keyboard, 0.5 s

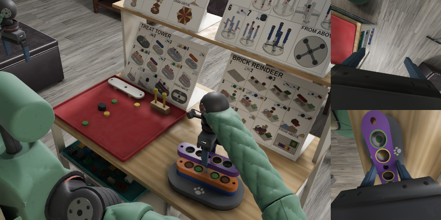R 152 842 850, 0 100 0, 49 0 87, 54. L -639 763 1384, 0 100 0, -86 0 52, 110. Camera 989, 1 61 79, 100 -1 0

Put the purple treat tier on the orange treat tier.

R> f47 s1 x14
